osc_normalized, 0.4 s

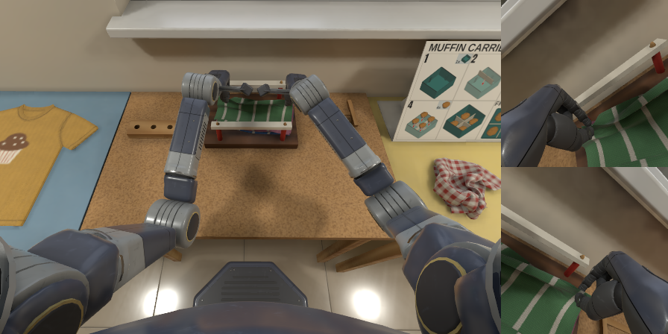R 656 -120 85, 25 3 -97, 97 -9 25, 0, tips 16 38 123, 17 53 124, 6 45 63, -10 43 56, -22 42 51. L 670 79 85, 24 -7 -97, -97 6 -24, 0, tips 15 -37 124, 17 -52 125, 6 -45 63, -10 -43 56, -22 -42 51. Base. Head 0 60. Camera 101 0 621, 50 0 -87, 0 -100 0

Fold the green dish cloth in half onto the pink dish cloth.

[0.027, -0.003, -0.025, 0.000, -0.064, 0.000, 0.41, -0.007, -0.192, 0.033, -0.021, 0.203, 0.034, 0.000, -0.008, 0.042, 0.002, -0.013, 0.050, 0.001, -0.015, 0.046, 0.028, -0.003, -0.029, -0.014, -0.073, 0.012, 0.43, -0.011, 0.215, 0.030, -0.023, -0.235, 0.033, 0.000, 0.009, 0.062, 0.001, 0.013, 0.057, -0.002, 0.011, 0.029, 0.000, 0.000, 0.000, 0.000, 0.000]
